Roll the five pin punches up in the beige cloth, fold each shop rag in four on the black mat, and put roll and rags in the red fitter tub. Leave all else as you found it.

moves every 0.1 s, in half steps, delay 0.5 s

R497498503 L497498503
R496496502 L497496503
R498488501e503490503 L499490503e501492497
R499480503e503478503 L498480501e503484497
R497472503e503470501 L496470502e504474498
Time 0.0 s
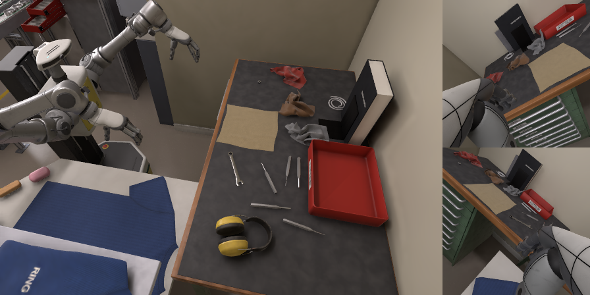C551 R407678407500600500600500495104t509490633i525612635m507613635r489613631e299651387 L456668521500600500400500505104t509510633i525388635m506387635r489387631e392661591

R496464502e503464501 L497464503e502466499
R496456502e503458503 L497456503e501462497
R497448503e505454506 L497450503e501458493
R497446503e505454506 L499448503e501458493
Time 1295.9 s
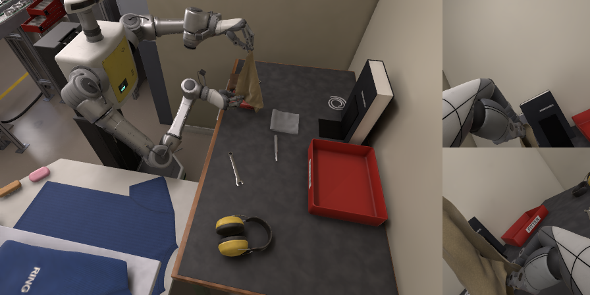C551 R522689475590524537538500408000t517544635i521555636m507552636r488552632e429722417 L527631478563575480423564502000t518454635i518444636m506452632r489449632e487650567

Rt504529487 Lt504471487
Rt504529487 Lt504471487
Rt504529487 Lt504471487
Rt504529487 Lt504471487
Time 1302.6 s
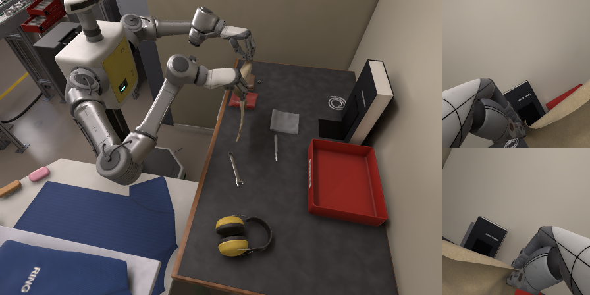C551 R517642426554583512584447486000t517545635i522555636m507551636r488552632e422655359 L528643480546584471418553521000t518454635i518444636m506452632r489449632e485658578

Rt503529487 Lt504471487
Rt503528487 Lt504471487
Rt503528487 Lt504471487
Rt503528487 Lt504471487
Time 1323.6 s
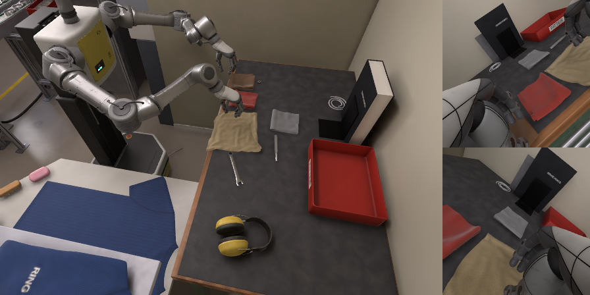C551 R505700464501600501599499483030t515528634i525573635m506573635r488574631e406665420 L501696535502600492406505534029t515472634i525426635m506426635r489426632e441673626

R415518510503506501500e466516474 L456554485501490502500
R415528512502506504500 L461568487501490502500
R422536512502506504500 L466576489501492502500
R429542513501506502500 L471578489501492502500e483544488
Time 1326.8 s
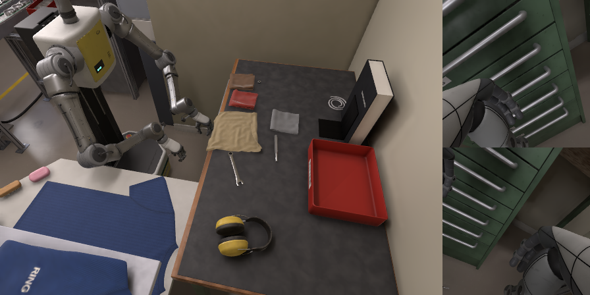C551 R434804477502600504592500460030t515528634i525573635m506573635r488574631e356724421 L471806524499600495401499514029t515472634i525426635m506426635r489426632e411726606

hold
hold
hold
R501500502 L501498502
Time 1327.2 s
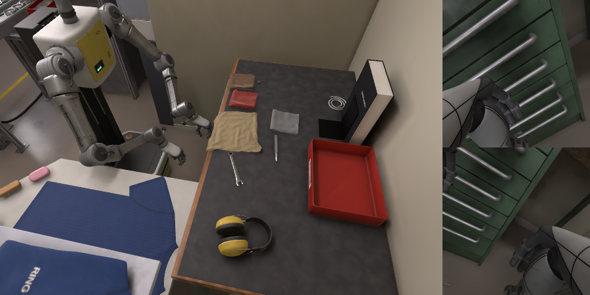C551 R434811477502600504592500460030t515528634i525573635m506573635r488574631e355727423 L471811524499600495401499514029t515472634i525426635m506426635r489426632e410728604

hold
R500498500 L501498502
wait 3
Lt500501500i500498501m500501499
Lt498509502i498488503m499509494r500506497
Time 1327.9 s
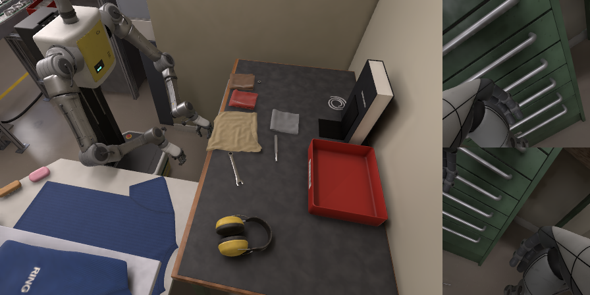C551 R434811477502600505592500460030t515528634i525573635m506573635r488574631e355727424 L472811524499600495401500514029t515472634i525426635m506426635r489426632e410728604

Lt496522502i496476502m499523475r499521484
Lt495529500i495468499m500525459r500532461
Lt496529497i495473496m500514457r500524450
Lm501504471r501510458
Li496494498m501502489r501500478
Lm501501494r501499492
Lr500499497
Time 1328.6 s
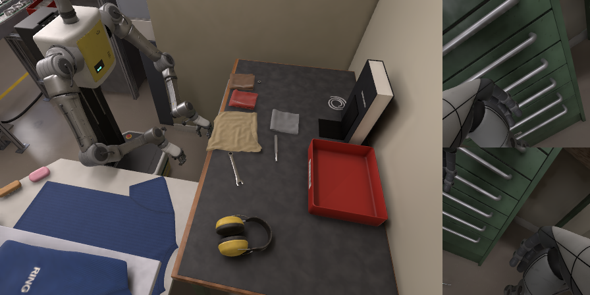C551 R434811477502600505592500460030t515528634i525573635m506573635r488574631e355727424 L472811524499600495401500514044t512486637i523409638m506443620r488440622e410727604

hold
Rt500499500i500502501
Rt499491502i499512503m499492496r500495498
Rt496478502i496524502m499477476r500478484
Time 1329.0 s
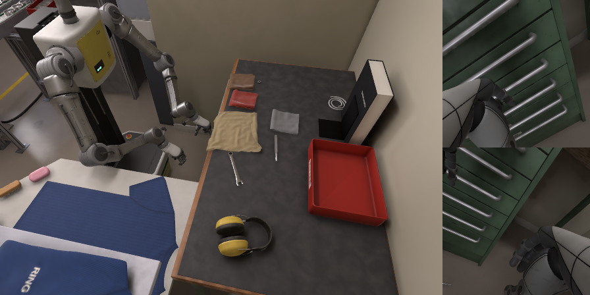C551 R434811477502600505592500460030t515528634i525573635m506573635r488574631e355727424 L472811524499600495401500514073t509509633i518387634m506453584r489457573e410728604

Rt495472500i495532499m500475458r500471465
Rt496472497i495524497m501485456r501475450
Rt497481497i495516497m501495469r501492460
Rm501500487r501498479
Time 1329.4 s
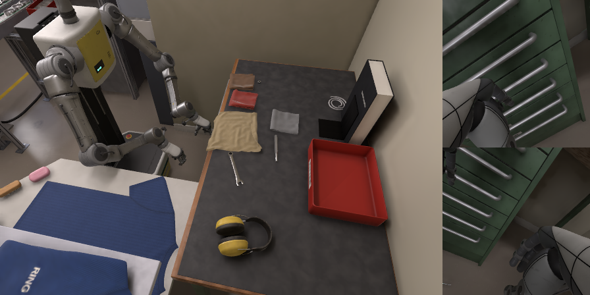C551 R434811477502600505592500460033t514526634i525577637m506572634r488573631e355727424 L472811524499600495401500514073t509510633i516387634m507453580r489456571e410728604

Rm500499494r501499493
Rr500500495
Rr500501496
hold
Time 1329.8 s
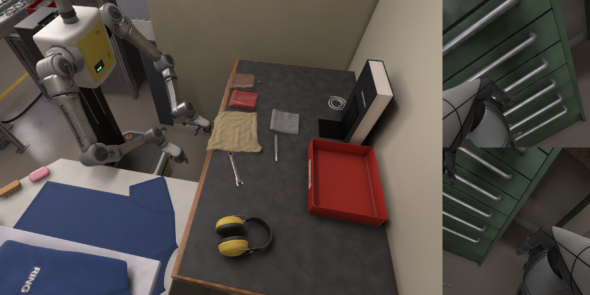C551 R434811477502600505592500460068t509494634i519609635m506548586r489542581e355727424 L472811524499600495401500514073t509510633i516387634m507453580r489456571e410728604

hold
hold
hold
hold
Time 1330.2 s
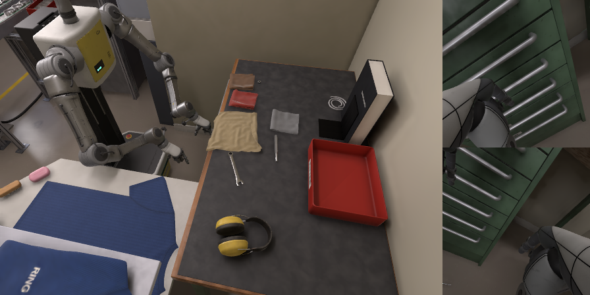C551 R434811477502600505592500460074t509490633i517612634m506547580r489544571e355727424 L472811524499600495401500514073t509510633i516387634m507453580r489456571e410728604

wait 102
R499498503e483514512
Re453534532
Re436548547
Re432548558
Re435546565
R500498500e439542574 L500498500
Re444540580
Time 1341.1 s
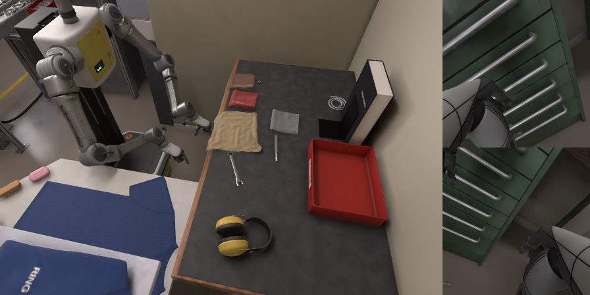C551 R434811477502600505592501460074t509490633i517612634m506547580r489544571e350730427 L472811524499600495401500514073t509510633i516387634m507453580r489456571e410727604

Re450536589
R498500501499502498500e461528579
R498500501e481514546
hold
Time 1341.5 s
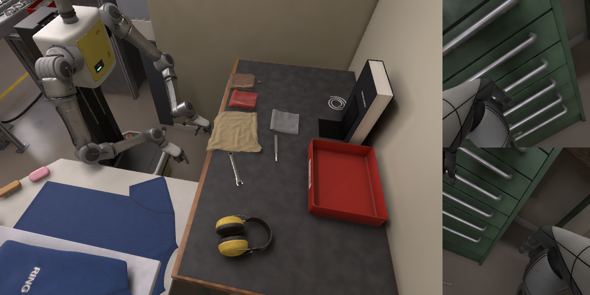C551 R434811477501600505592501460074t509490633i517612634m506547580r489544571e336740440 L472811524499600495401500514073t509510633i516387634m507453580r489456571e410727604

hold
hold
hold
hold
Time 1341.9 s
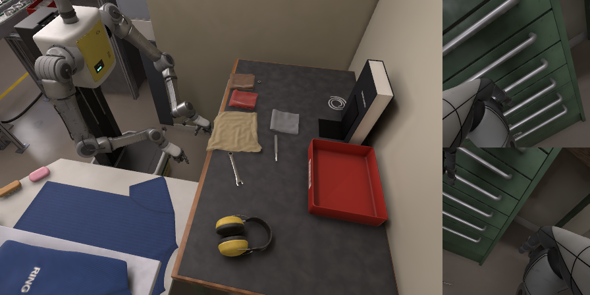C551 R434811477502600505591501460074t509490633i517612634m506547580r489544571e328745454 L472811524499600495401500514073t509510633i516387634m507453580r489456571e410728604

hold
hold
hold
hold
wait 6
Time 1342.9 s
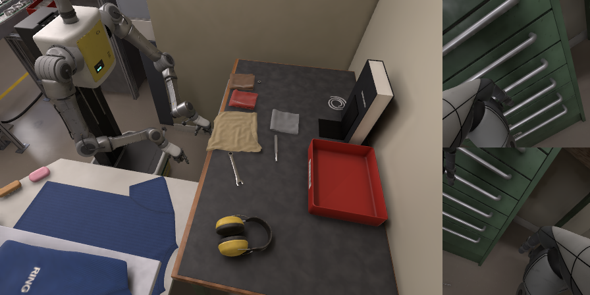C551 R434811477502600505591500459074t509490633i517612634m506547580r489544571e328745455 L472811524499600495401500514073t509510633i516387634m507453580r489456571e410728604

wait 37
Re491506528
Re483510554
Re484510562
Re490508546
hold
hold
hold
hold
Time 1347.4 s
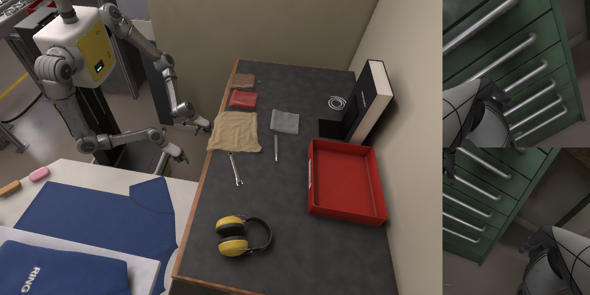C551 R434811477502600505591500459074t509490633i517612634m506547580r489544571e325747463 L472811524499600495401500514073t509510633i516387634m507453580r489456571e410727604

hold
R498502501 L498502501
R498508501e503508501 L498508501e501508497
R498514501e502518499 L498514501e501516497
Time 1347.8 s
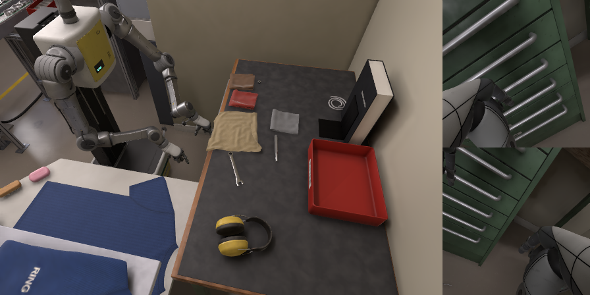C551 R434811477502600505591500459074t509490633i517612634m506547580r489544571e325748466 L472811524499600495401500514073t509510633i516387634m507453580r489456571e410728604

R499520498e502524499 L500520500e502524499
R499526498e502530499 L500526500e501530497
R498534501e502536499 L498532501e501536497
R498538501e502540499 L498538501e501540497
R498544501e503542501 L498544501e500542496
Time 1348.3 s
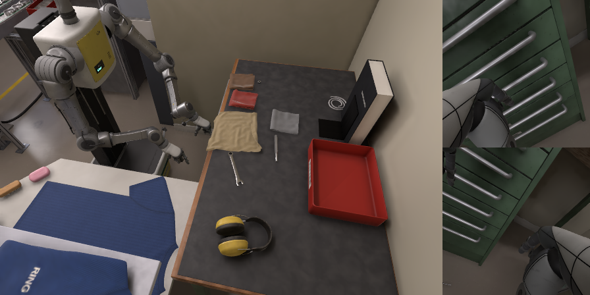C551 R434813477502600505591500459074t509490633i517612634m506547580r489544571e325749466 L472813524499600495401500514073t509510633i516387634m507453580r489456571e410729604

R500550500e503542503 L499550498e497544493
R500550500e503542503 L500548500e497544493
R500542500e503542501 L498542501e498542496
R498536501e502540499 L498536501e502540499
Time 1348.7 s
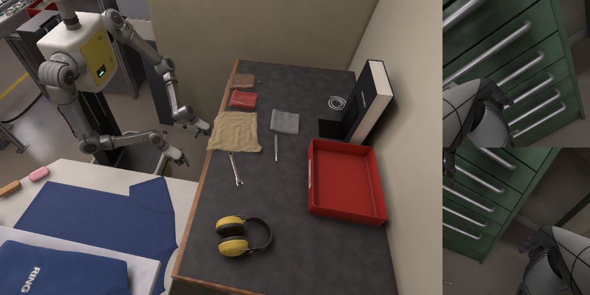C551 R434820477502600505591500459074t509490633i517612634m506547580r489544571e325757466 L472820524499600495401500514073t509510633i516387634m507453580r489456571e410737604

R498536501e502540499 L498536501e502540499
R498538501e502540499 L500538500e501540497
R500540500e502540499 L500540500e501542497
R500540500e503542501 L498540501e501542497
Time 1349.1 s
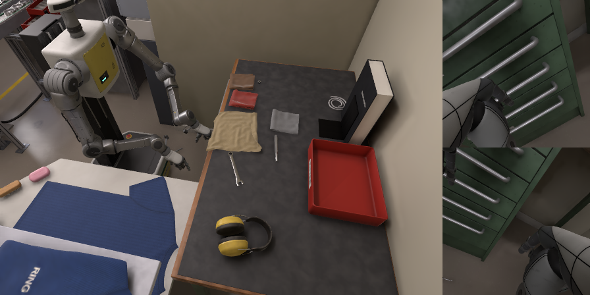C551 R434831477502600505591500459074t509490633i517612634m506547580r489544571e325766466 L472831524499600495401500514073t509510633i516387634m507453580r489456571e409746603

R500538500e502542499 L498538501e500542500
R498540501e502542499 L498540501e501542497
R498538501e502540499 L500538500e501540497
R498538501e502540499 L500538500e501540497
